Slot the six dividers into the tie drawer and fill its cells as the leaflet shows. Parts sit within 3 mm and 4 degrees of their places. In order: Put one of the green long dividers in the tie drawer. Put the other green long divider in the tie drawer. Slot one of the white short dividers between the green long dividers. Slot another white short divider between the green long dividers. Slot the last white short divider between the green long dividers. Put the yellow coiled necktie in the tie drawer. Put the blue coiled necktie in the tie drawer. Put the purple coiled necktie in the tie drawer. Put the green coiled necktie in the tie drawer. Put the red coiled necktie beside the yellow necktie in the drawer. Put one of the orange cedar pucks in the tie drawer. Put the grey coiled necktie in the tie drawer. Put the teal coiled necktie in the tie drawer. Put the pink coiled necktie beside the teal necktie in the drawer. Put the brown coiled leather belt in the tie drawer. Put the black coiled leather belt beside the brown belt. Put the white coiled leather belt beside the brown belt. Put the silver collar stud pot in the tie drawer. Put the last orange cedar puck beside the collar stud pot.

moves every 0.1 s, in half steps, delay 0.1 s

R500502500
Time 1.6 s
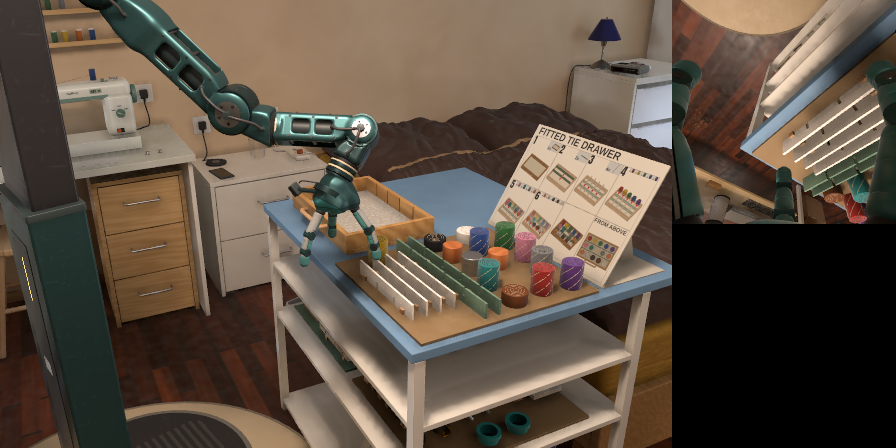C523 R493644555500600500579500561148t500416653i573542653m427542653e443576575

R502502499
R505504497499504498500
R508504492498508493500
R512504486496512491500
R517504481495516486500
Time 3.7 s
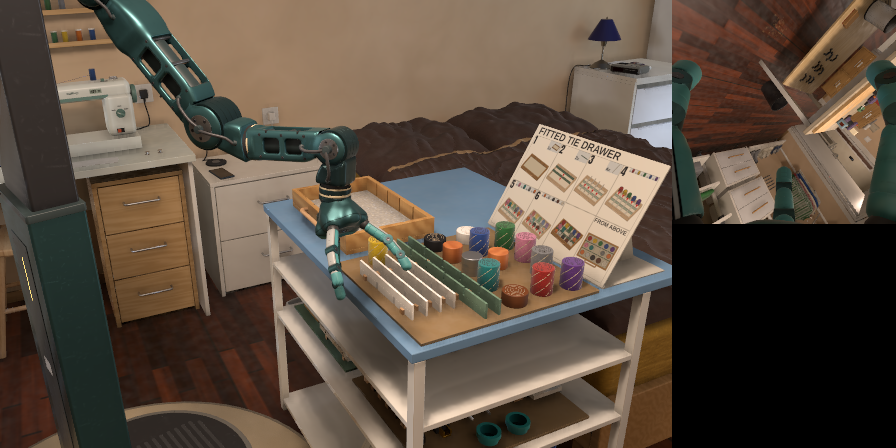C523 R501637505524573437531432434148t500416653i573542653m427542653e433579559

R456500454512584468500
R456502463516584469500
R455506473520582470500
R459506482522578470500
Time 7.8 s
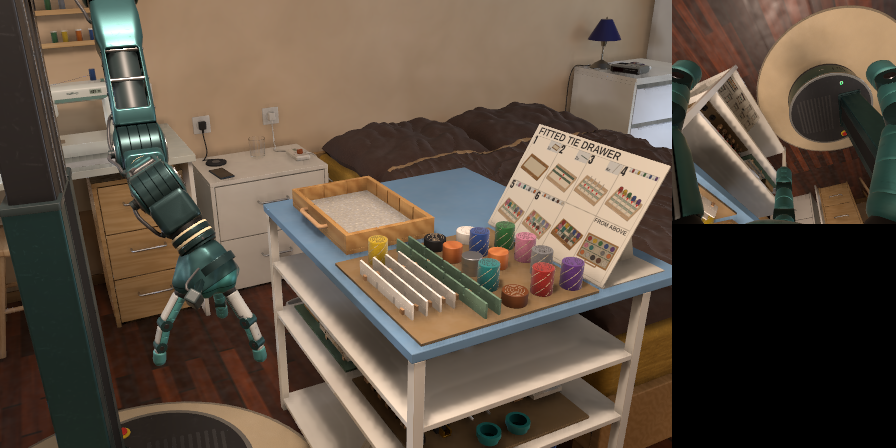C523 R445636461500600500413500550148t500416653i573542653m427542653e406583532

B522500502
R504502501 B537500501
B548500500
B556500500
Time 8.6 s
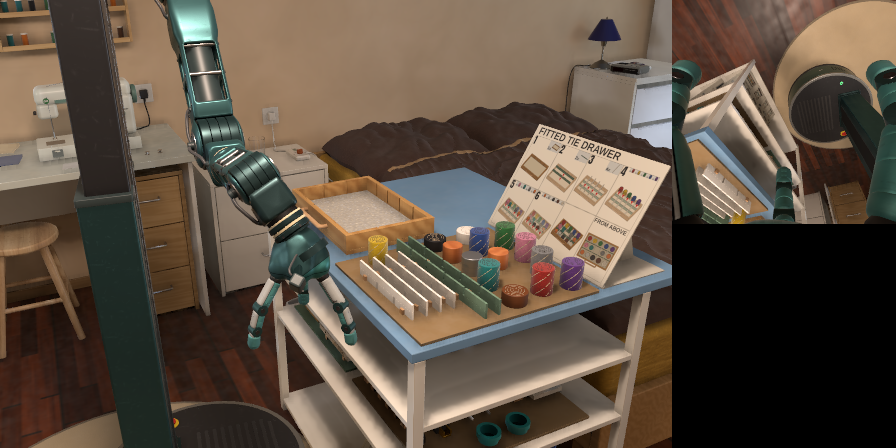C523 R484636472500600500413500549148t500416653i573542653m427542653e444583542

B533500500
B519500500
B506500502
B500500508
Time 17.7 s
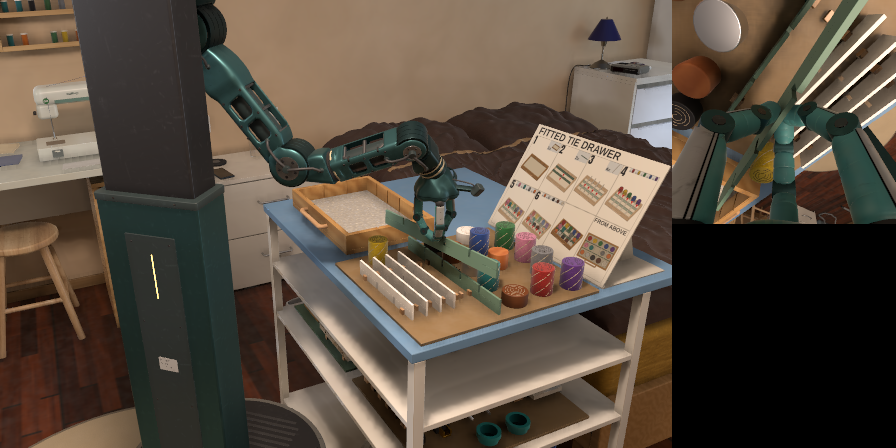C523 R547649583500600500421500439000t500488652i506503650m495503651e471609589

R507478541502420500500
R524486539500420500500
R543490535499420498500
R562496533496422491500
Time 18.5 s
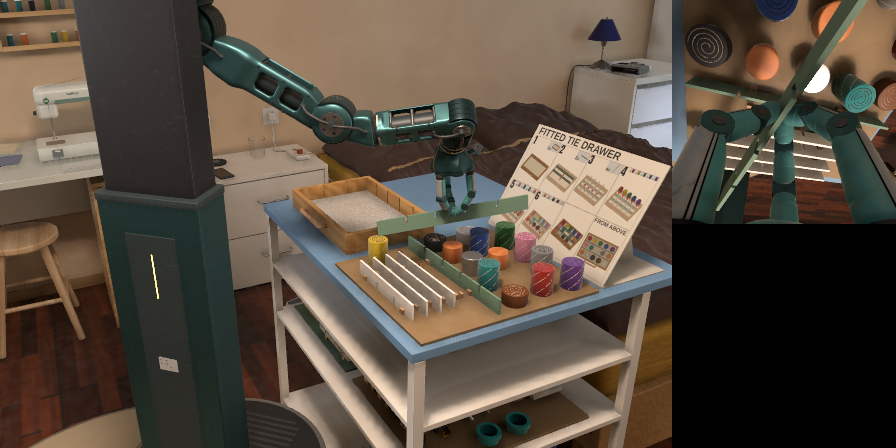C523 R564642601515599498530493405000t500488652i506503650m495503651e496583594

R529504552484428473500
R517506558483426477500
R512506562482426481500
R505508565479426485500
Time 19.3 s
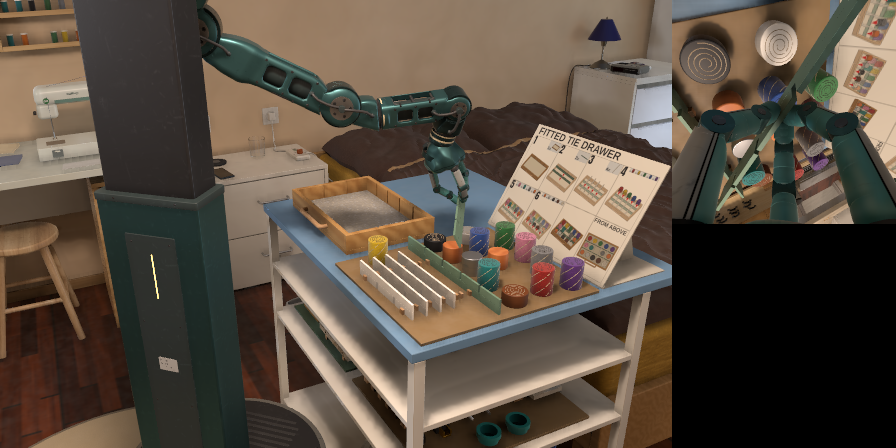C523 R569644625541591504590461482000t500488652i506503650m495503651e496582612

R485502570474428496500
R485502572474428496500
R485500572474426496500
R481498570474426496500
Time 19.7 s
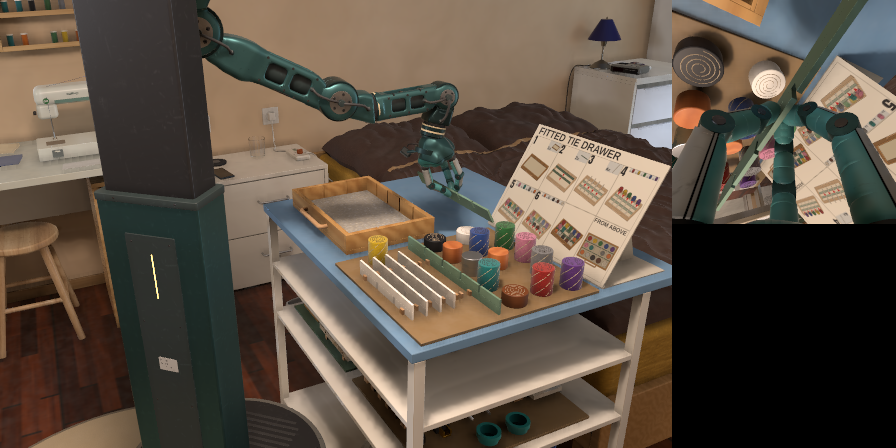C523 R566644641540591510583459538000t500488652i506503650m495503651e494582623

R477498569474426498500
R474498566475426502500
R469498560474428506500
R464496555473428508500
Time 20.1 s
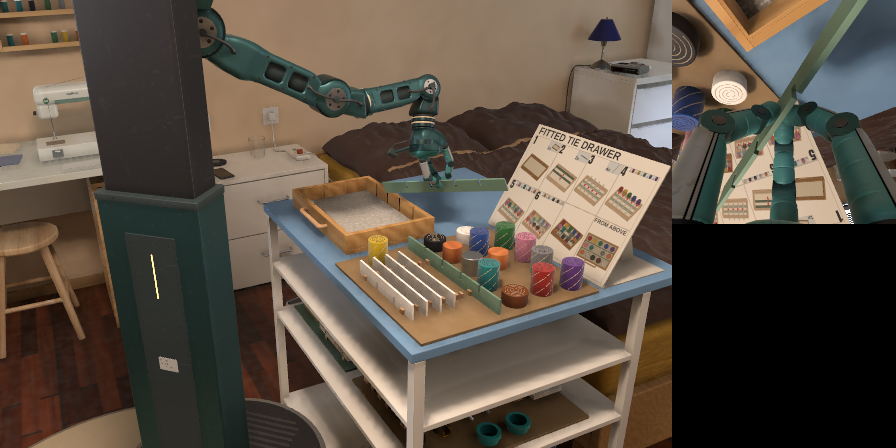C523 R561643655534593514547470583000t500488652i506503650m495503651e490582634

R459498550472428512500
R451498540472428516500
R442498529473428516500
R426500515477428517500
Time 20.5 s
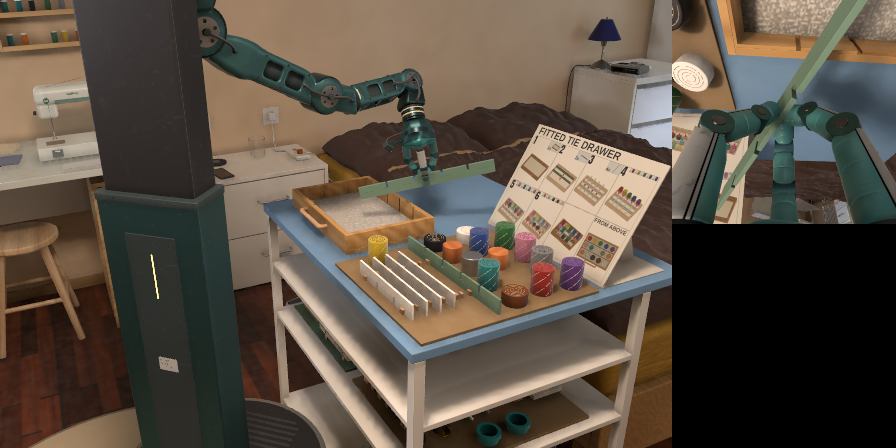C523 R550642666517598507491494599000t500488652i506503650m495503651e482586643

R415500504480428516500
R413500495485426513500
R419502495489422510500
R434506502495422505500
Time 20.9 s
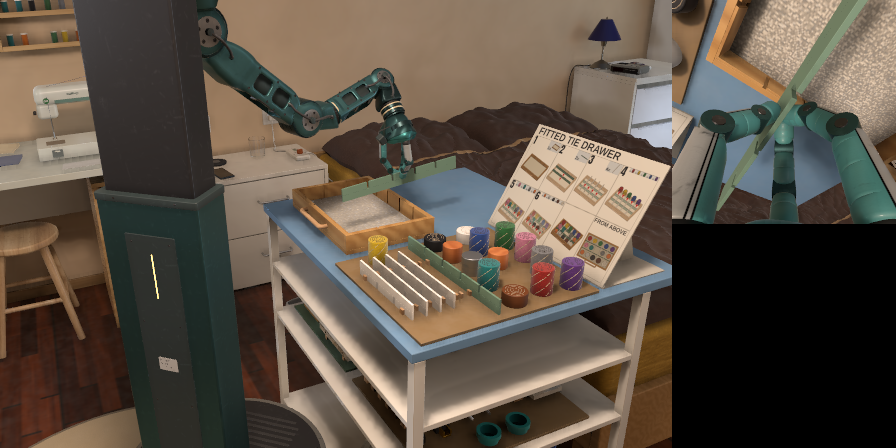C523 R534642667506600500447503584000t500488652i506503650m495503651e471599641

R449508514498422501500
R466510529498420500500
R478512538500420500500
R484516541500422500500
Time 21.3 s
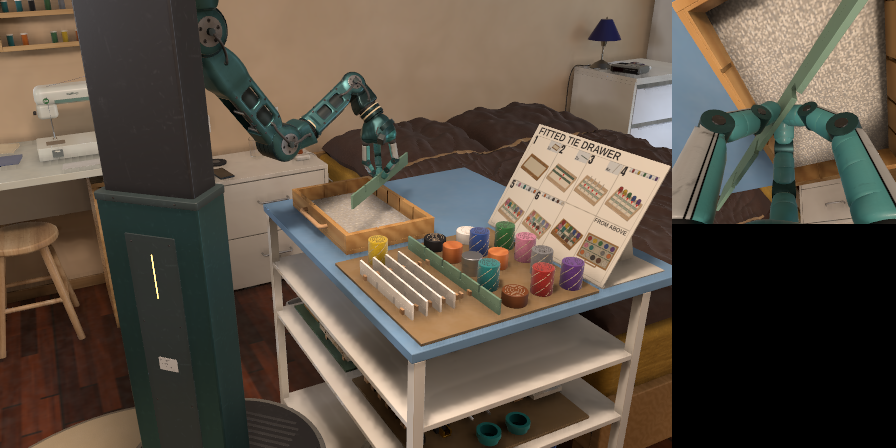C523 R522643670504600500408504540000t500488652i506503650m495503651e458610635

R488520542500424500500
R488526540500428500500
R490532535502438500500
R492542525502454500500
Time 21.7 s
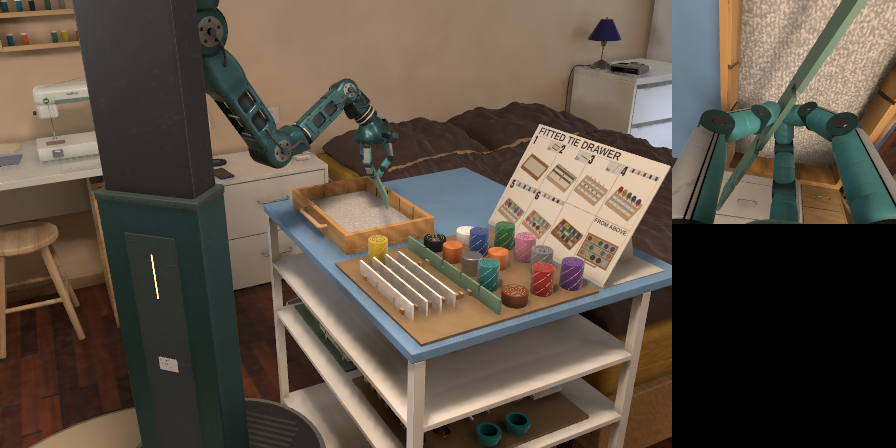C523 R519646679504600501401504484000t500488652i505503650m495503651e454613633

R496542516502470500500
R498526508
hold
hold
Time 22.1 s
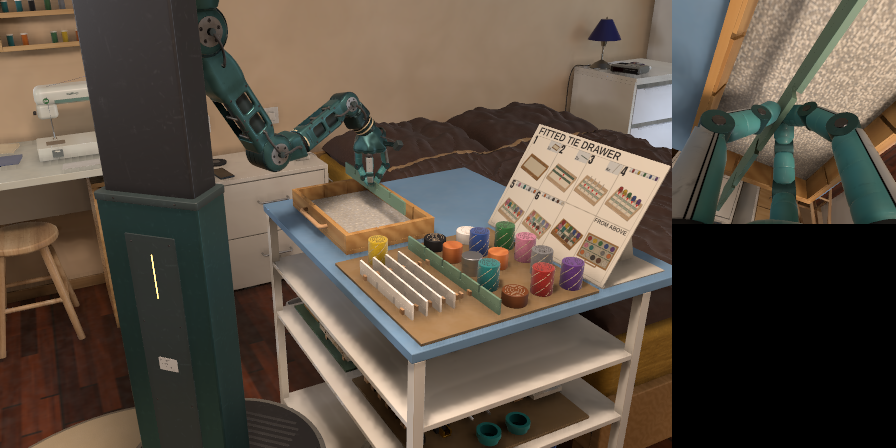C523 R518653683503600503408504461000t500488652i505503650m495503651e453614631

R498510500501500502500
R496518499
R496520499500500502500
R498516500500500502500
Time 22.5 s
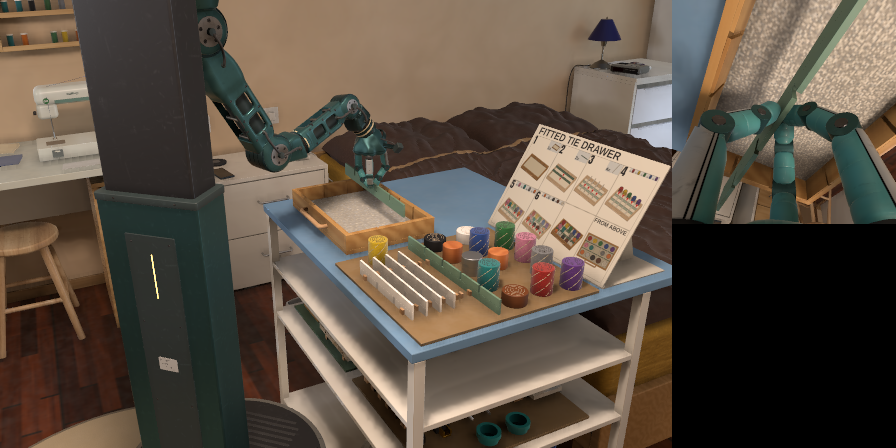C523 R518655683502600503408503461000t500488652i505503650m495503651e453615630

R500512500
R500508500
R502506500
hold
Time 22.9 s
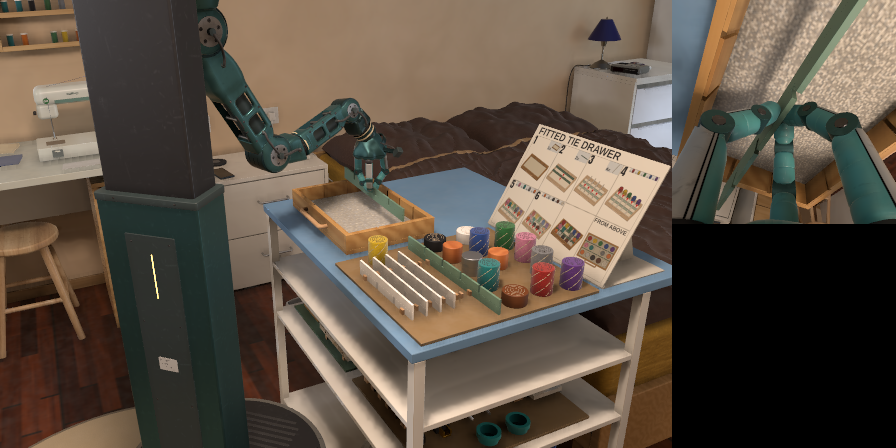C523 R517657683501600503408502461000t500488652i505503650m495503651e453615630

R504502501502498500500
R504504501
R502504500500498500500
R500504500500496500500
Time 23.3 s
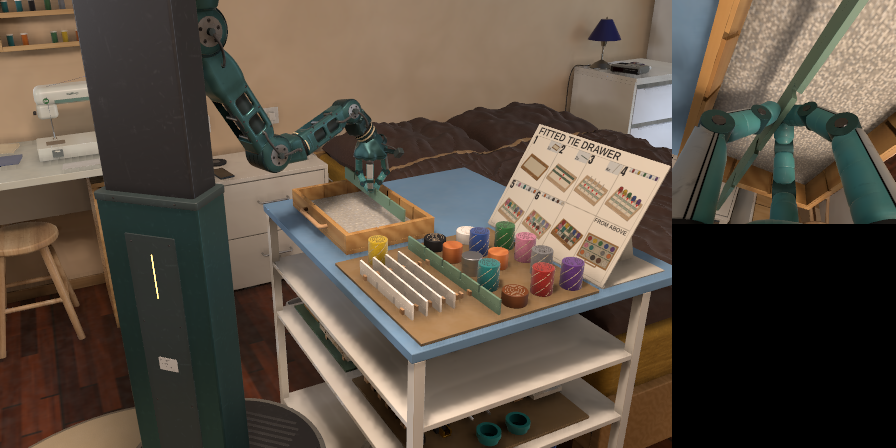C523 R518658683501600504408502460000t500488652i506503650m495503651e453615630

R499504498500498500500
R497506495498500500500
R499508498497502497500
R500510500
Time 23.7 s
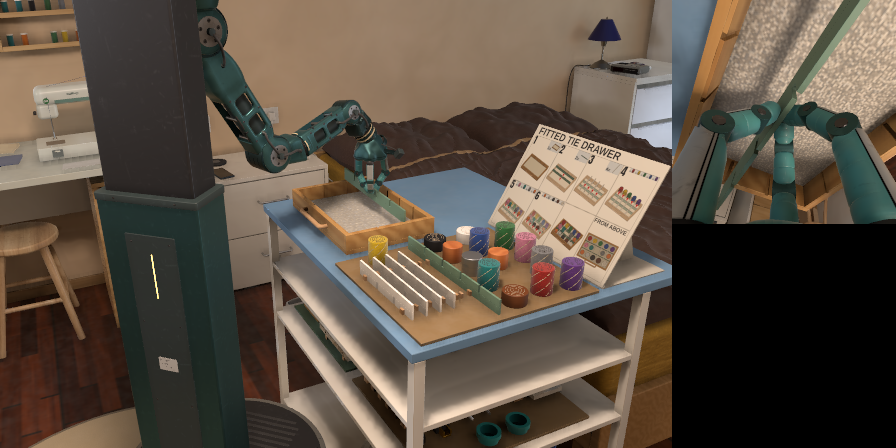C523 R518658682501600503409502459000t500488652i505503650m495503651e453615630

R501508502498500500500
hold
R502502500500502500500
R502502500
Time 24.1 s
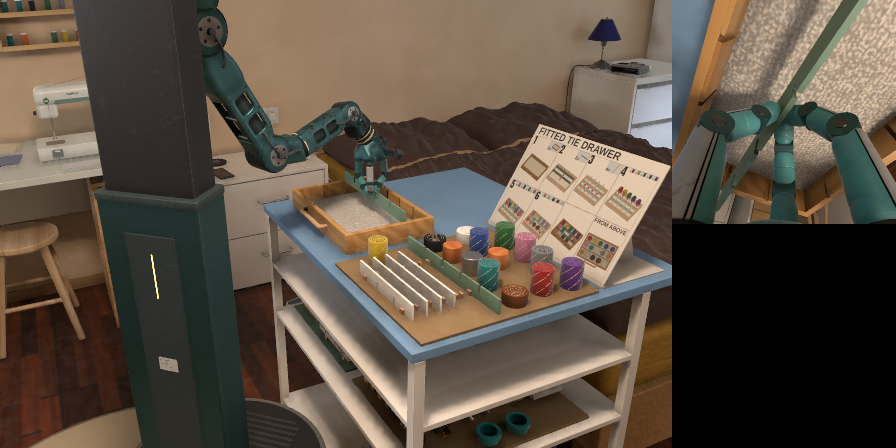C523 R518660682502600502409502459000t500488652i505503650m495503651e453615630

R501502502
R501502502498502500500
R500504502498500500500
R500506502
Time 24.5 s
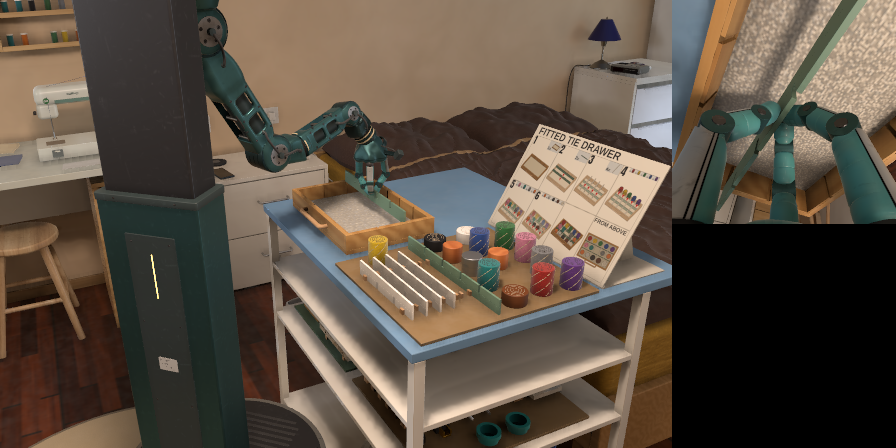C523 R518660682502600501408502461000t500488652i505503650m495503651e453615631

hold
R500504500
hold
hold
R500506500
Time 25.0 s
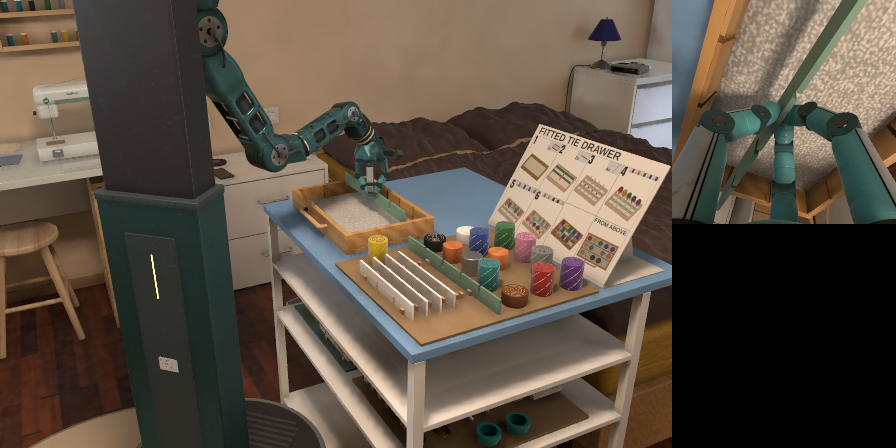C523 R518660683502600501408502460000t500488652i505503650m495503651e453615631

R500510500
R500512500
R500512500499500498500
R500514500
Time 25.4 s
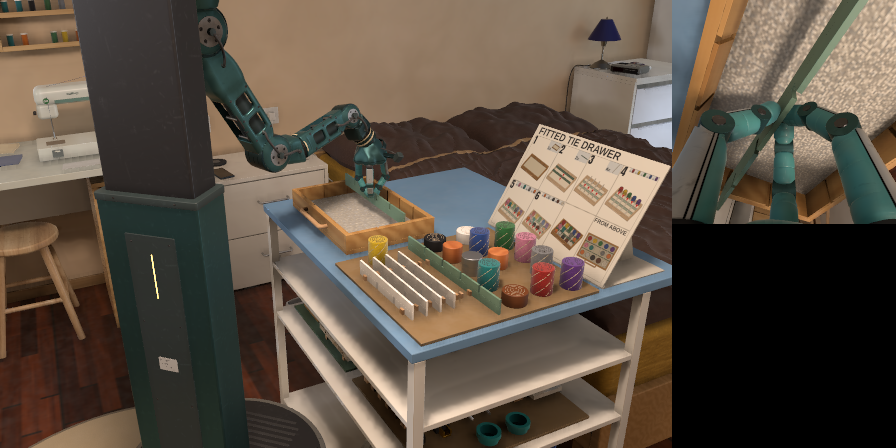C523 R518662683502600500408502460000t500488652i505503650m495503651e452615631

R500514500
R500514500
R500514500
R500514500
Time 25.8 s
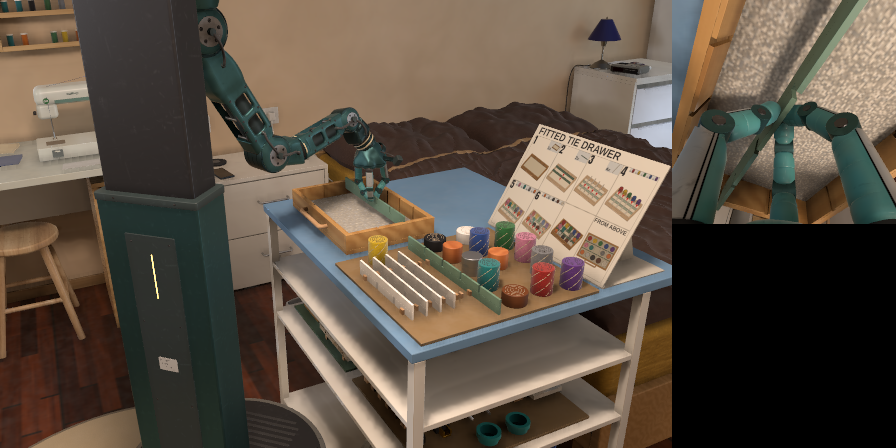C523 R518664683503600500408503460000t500488652i505503650m495503651e452615631

R500512500
R500512500
R500514500
R500514500
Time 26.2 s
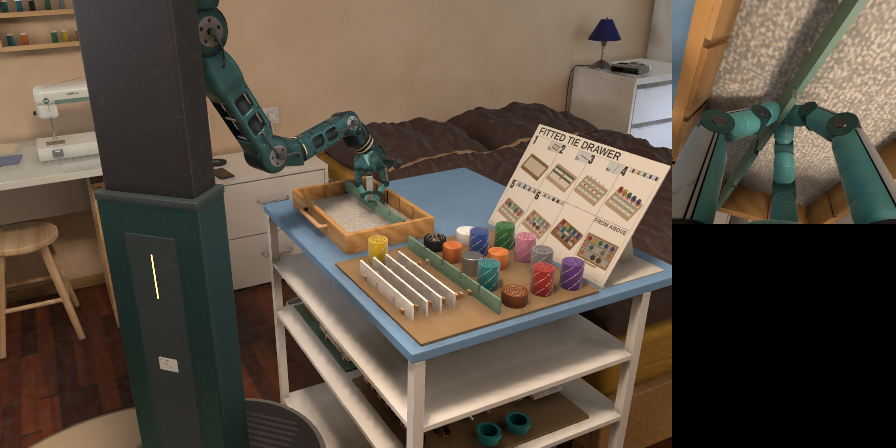C523 R518667683503600500408503460000t500488652i505503650m495503651e452615630

R500514500
R500514500
R500510500
hold
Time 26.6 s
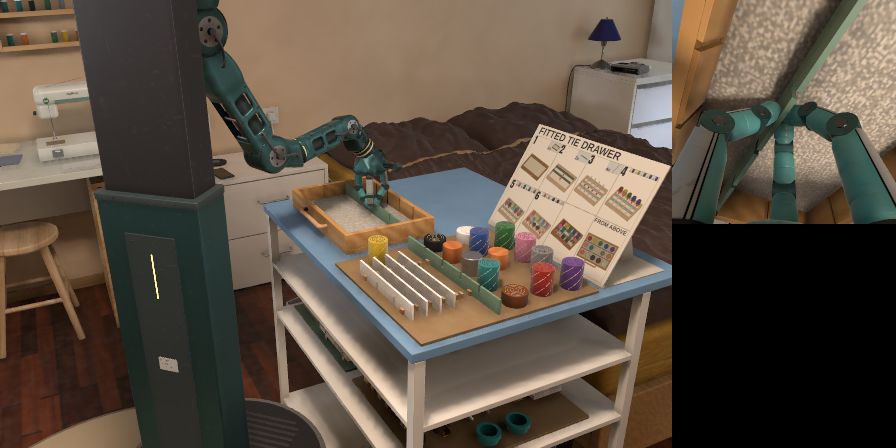C523 R518669683503600500408503460000t500488652i505503650m495503651e452615630

hold
Rt500522487i477487482m524486480
Rt500507497i493496496m508496496
Rt500499500i501500500m499500500
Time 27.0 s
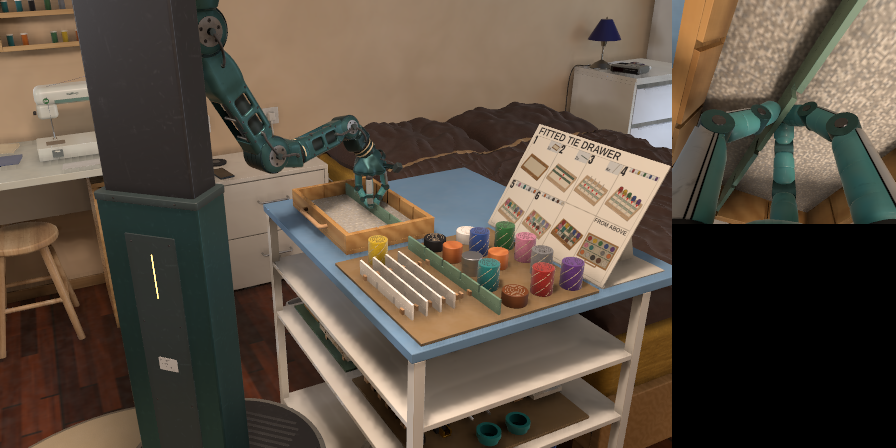C523 R518669683503600500408503460001t500487653i506503650m494503652e452615630

Rt500499500
R500506500t500499499i501501499m499501499
Rt500499499i502501499m499501499
Rt500495499i505503500m493504500
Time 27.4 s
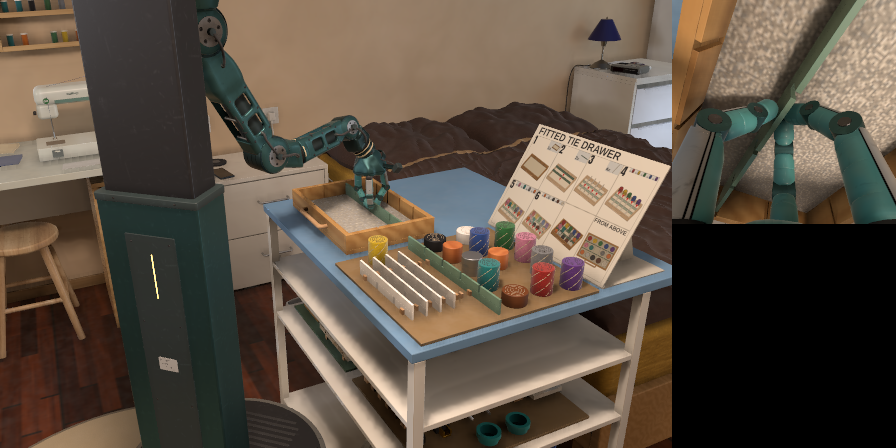C523 R518669682503600500408503460006t500485653i508504650m493504652e452615630

Rt500495500i506504502m491505501
Rt500497500i506503502
Rt500501500m496502501
R500496500i502501501
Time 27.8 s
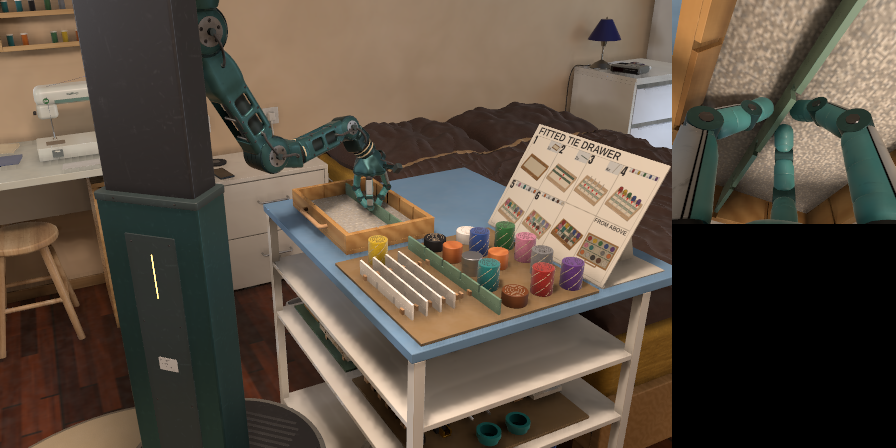C523 R518670682503600500408503460020t500480652i514508652m485509652e452615630

R500472500i502501501
R502448492502504500500
R515438464502522499500
R524440434505542497500
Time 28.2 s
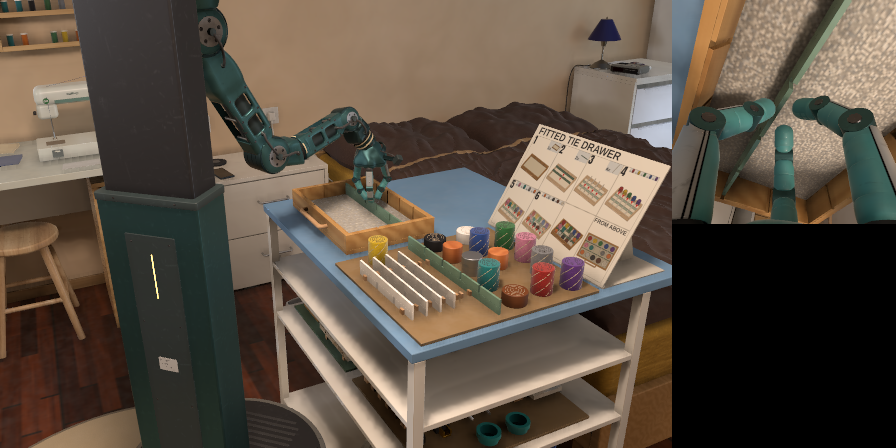C523 R518661681503600501407503463020t500482652i516509653m484509653e452615630

R532450409505558495500
R538458396503566495500
R541464391504570493500
R543468389502570492500
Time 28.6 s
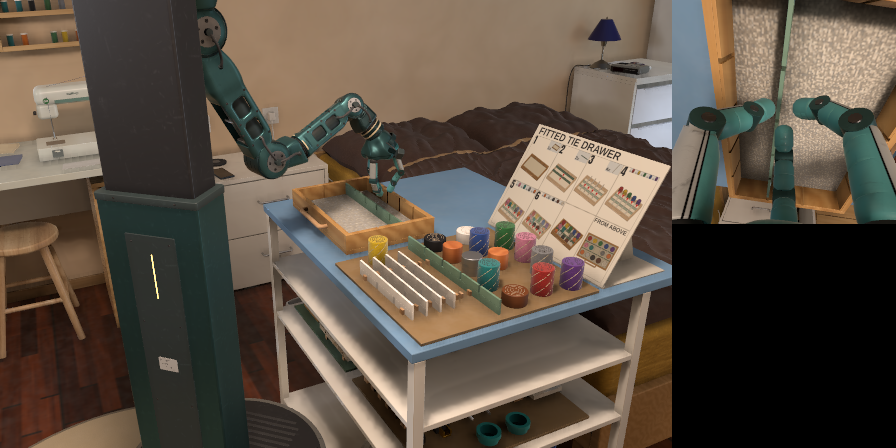C523 R526650661508600503400508506021t500482652i516509653m484509653e452617625

R543470389502572492500
R543468389500572492500
R541468389498570491500
R543468389498570491500
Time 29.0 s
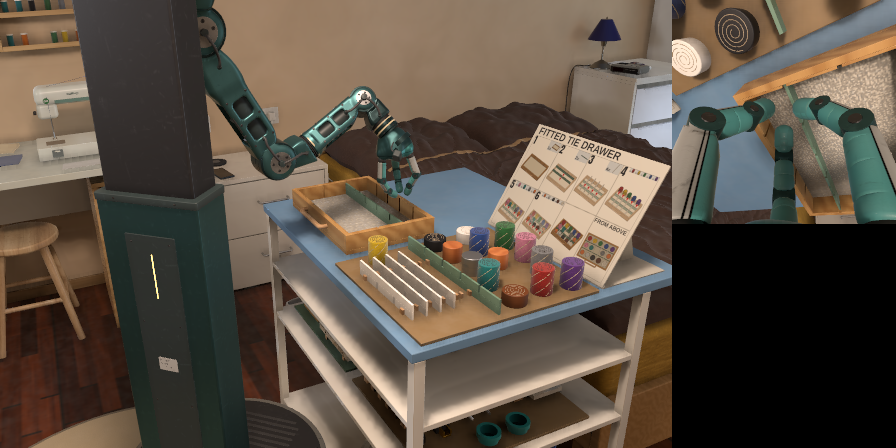C523 R535643637515599499418513555021t500482652i516509653m484509653e457616621

R543470389496572491500
R543468389496572493500
R543468391494570492500
R542472393493570494500
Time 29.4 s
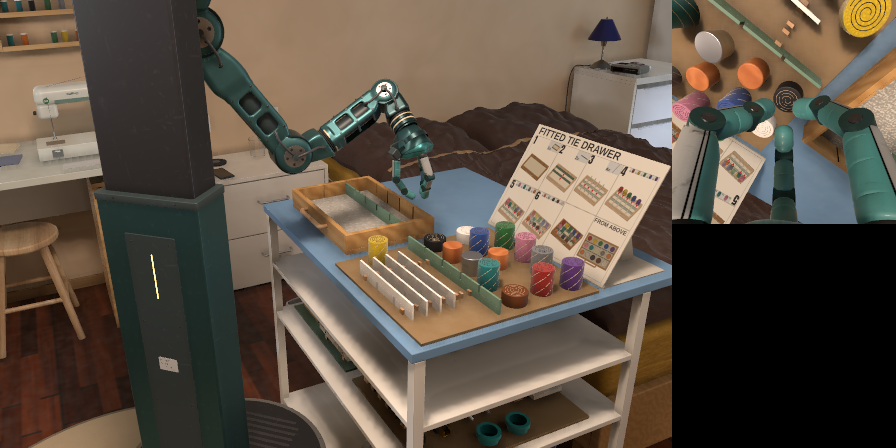C523 R545635610518598487464519591021t500482652i516509653m484509653e470609617

R541480399493566494500
R536488410493556496500
R527502432493542496500
R517514455495528497500
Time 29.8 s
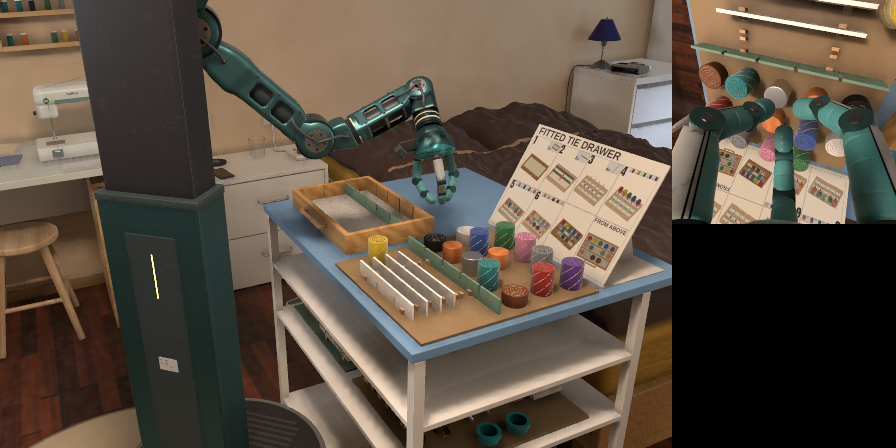C523 R552632592513596477502523597021t500482652i516509653m484509653e481601613

R507512479498514500500
hold
R500502500
hold
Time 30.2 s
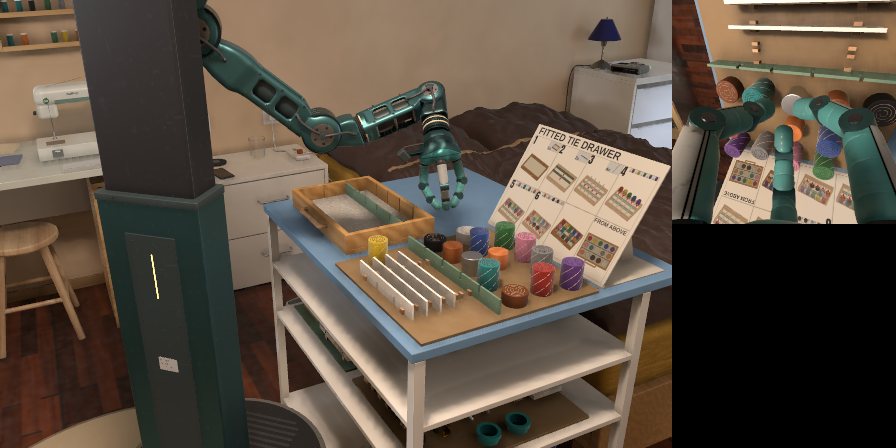C523 R554633588512596475511524596021t500482652i516509653m484509653e485597611

R500504500
R500512500e502508500
R500526502e502522500
R500540502e502534500
R500550500e500540500
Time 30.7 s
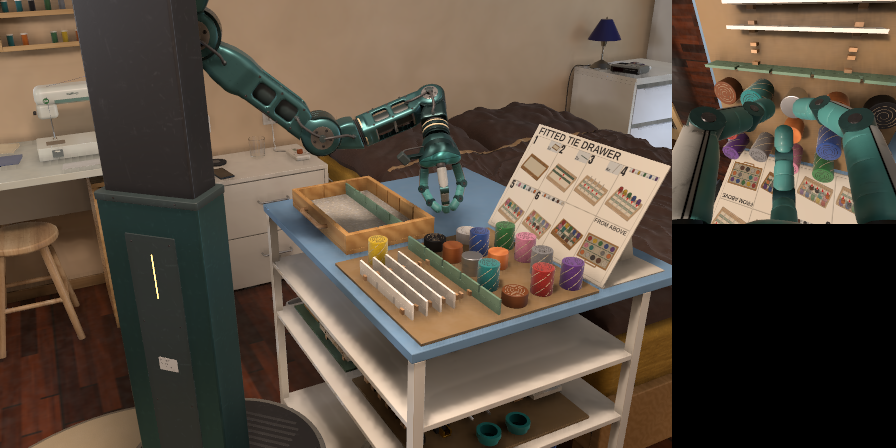C523 R554637588512596475511524596021t500482652i516509653m484509653e485602611

R500552500e500542500
R500550500e502540500
R500546500e502540500
R500542500e502540500
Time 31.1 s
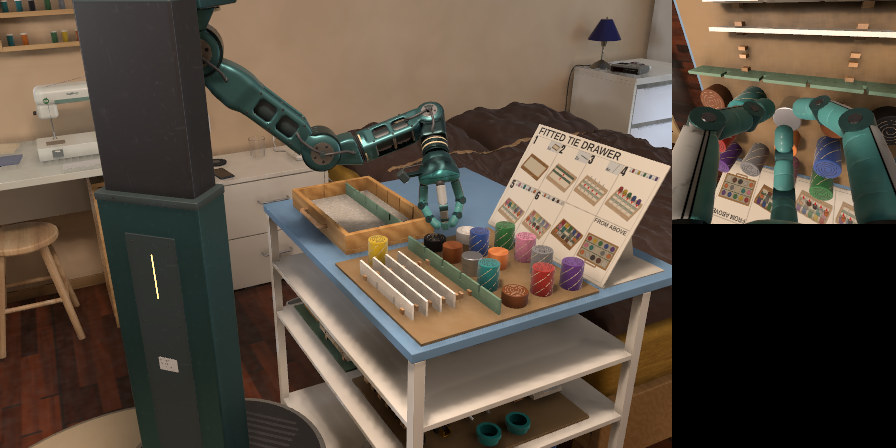C523 R554646588512596475511524596021t500482652i516509653m484509653e485609611

R500542500e502540500
R500544500e502538500
R500542500e502536500
R500538500e502536500
